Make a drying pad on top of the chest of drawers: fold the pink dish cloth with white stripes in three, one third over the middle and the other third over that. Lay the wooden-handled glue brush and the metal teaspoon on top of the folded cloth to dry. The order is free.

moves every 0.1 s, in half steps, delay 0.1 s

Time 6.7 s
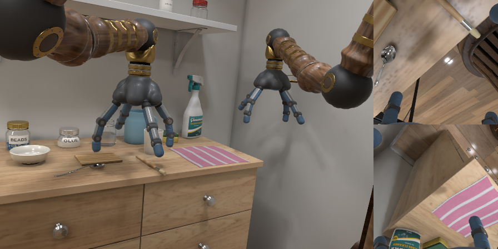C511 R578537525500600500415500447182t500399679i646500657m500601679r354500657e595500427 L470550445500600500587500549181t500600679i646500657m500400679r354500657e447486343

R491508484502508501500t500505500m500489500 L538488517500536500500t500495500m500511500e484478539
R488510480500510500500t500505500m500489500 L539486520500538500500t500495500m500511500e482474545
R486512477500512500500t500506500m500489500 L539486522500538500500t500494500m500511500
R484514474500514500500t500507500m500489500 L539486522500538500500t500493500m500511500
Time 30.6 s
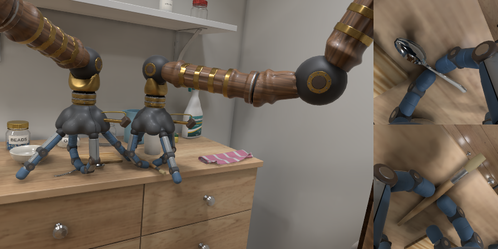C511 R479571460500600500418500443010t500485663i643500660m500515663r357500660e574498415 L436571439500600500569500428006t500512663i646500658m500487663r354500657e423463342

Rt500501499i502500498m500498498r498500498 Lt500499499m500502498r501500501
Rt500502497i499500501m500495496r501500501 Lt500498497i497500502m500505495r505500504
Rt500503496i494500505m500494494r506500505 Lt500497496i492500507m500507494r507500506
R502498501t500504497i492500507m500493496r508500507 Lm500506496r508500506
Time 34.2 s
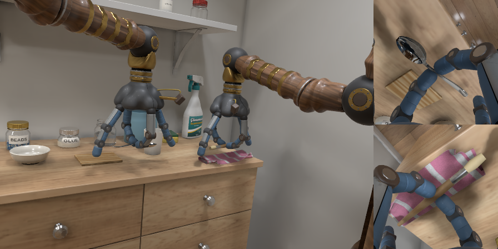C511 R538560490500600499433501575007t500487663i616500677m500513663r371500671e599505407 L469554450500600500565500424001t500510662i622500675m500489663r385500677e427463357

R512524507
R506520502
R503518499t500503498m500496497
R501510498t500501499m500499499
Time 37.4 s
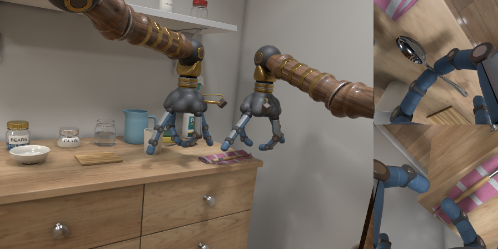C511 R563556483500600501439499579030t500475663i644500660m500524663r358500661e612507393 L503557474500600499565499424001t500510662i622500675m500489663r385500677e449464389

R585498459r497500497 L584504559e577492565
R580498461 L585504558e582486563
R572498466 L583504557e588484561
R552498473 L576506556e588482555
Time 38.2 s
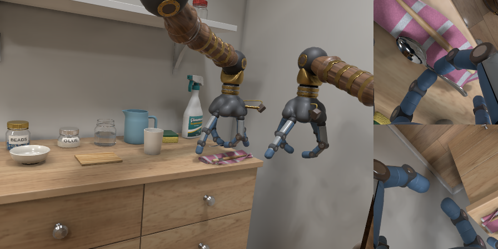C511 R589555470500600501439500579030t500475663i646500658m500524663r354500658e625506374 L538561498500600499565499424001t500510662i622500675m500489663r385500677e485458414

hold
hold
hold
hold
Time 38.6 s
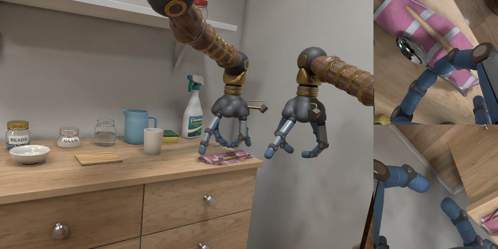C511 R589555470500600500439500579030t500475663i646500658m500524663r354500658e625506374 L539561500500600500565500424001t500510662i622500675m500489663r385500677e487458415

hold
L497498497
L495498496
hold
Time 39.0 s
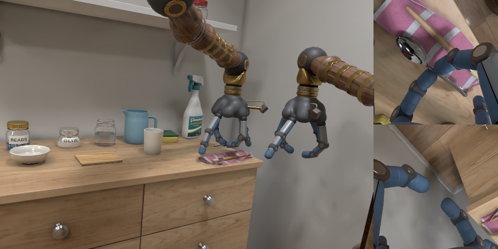C511 R589555470500600500439500579030t500475663i646500658m500524663r354500658e625506374 L539561500500600500565500424001t500510662i622500675m500489663r385500677e487458415

hold
hold
L499508497
L499518497
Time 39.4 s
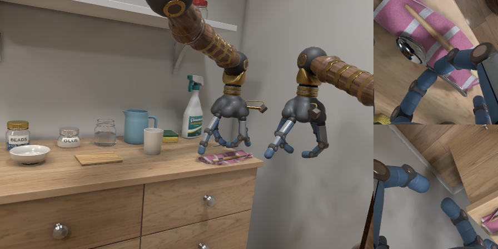C511 R589555470500600500439500579030t500475663i646500658m500524663r354500658e625506374 L539561500500600500565500424001t500510662i622500675m500489663r385500677e487458415

L500522496
L501520496
L501516498
L499512497t500497498i505500497m500504497
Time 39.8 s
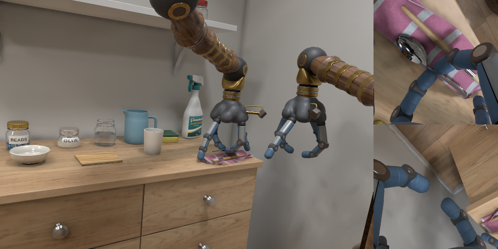C511 R589555470500600500439500579030t500475663i646500658m500524663r354500658e625506374 L539566500500600500565500424001t500510662i622500675m500489663r385500677e490460415

L499506497t500499499i502500499m500501499
Lt500501500i500500501m500499500
Lt500502500m500499500
Lt500502500m500498500
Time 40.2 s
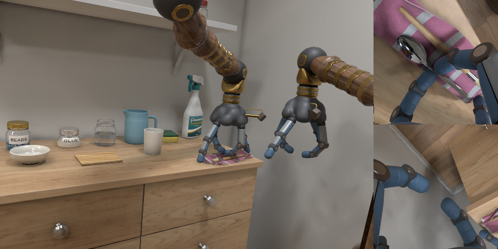C511 R589555470500600500439500579030t500475663i646500658m500524663r354500658e625506374 L539568500500600500565500424003t500511663i623500675m500488663r384500677e491460415

Lt500503500m500498500
Lt500504500i504500497m500496500r494500497
Lt500503500m500497500r493500497
Lr494500497
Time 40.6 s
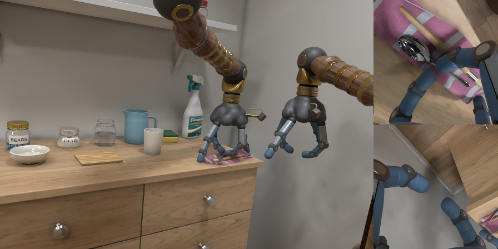C511 R589555470500600500439500579030t500475663i646500658m500524663r354500658e625506374 L539568500500600500565500424009t500514663i623500675m500486663r384500677e491460415

R499498497 Li511500493r487500493
Li515500490r483500490
Li513500490r484500489
Lr488500491
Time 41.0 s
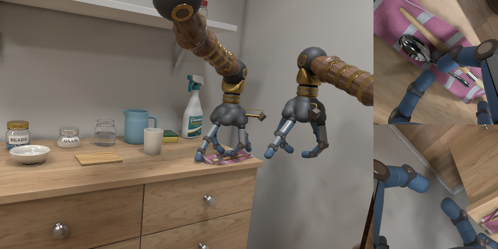C511 R589555470500600500439500579030t500475663i646500658m500524663r354500658e625506374 L539568500500600500565500424012t500516663i634500668m500484663r369500669e491460415

Li505500496r491500492
Li505500496r493500494
L500496496i506500495
L500482496i505500495
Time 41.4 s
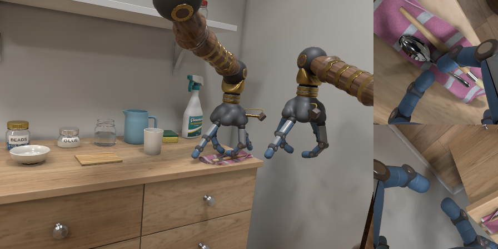C511 R589555470500600500439500579030t500475663i646500658m500524663r354500658e625506374 L539568500500600500565500424012t500516663i639500664m500484663r356500659e491460415

L500466496501500498500t500503500i505500495m500497500
L497450492t500508500m500492500e467486502
L493438484t500514500m500486500e455484499
L486428466t500516502m500484502e440490489
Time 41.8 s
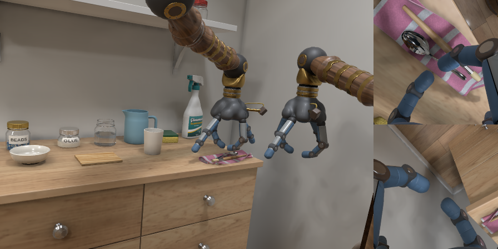C511 R589555470500600500439500579030t500475663i646500658m500524663r354500658e625506374 L539562499501600501565500424018t500519663i645500658m500482663r355500658e485459414

R499498497 L480426449e430496476
L475428438m500493501e428498471
L474434436e435498470
L481450449
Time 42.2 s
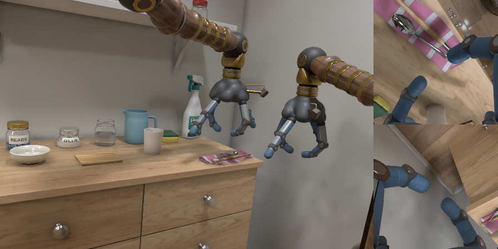C511 R589555470500600500439500579030t500475663i646500658m500524663r354500658e625506374 L535546490501600501565501424048t500534664i646500657m500466664r355500658e469458409

L490468466
L494486483
hold
hold
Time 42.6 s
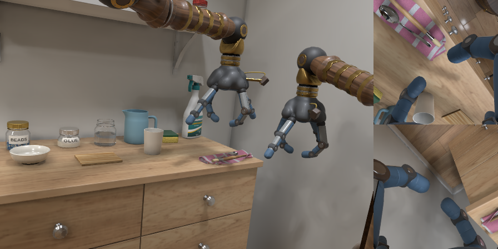C511 R589555470500600500439500579030t500475663i646500658m500524663r354500658e625506374 L532538482501600501565500424050t500535665i646500657m500465664r355500658e462458404

hold
L500498496
hold
hold
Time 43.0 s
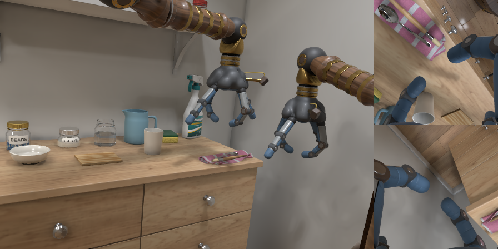C511 R589555470500600500439500579030t500475663i646500658m500524663r354500658e625506374 L532538482501600500565500424050t500535665i646500657m500465664r355500658e462458405

hold
hold
hold
hold
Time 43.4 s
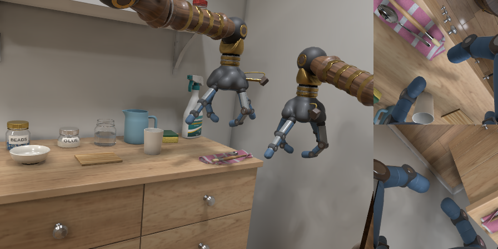C511 R589555470500600500439500579030t500475663i646500658m500524663r354500658e625506374 L532538482501600500565500424050t500535665i646500657m500465664r355500658e462458405

hold
hold
hold
hold
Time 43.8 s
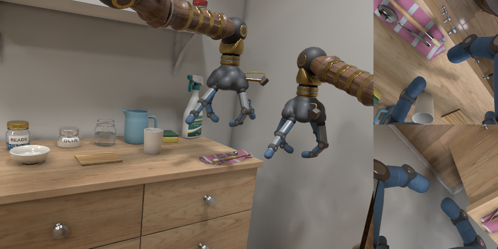C511 R589555470500600500439500579030t500475663i646500658m500524663r354500658e625506374 L532538482501600500565500424050t500535665i646500657m500465664r355500658e462458405

done
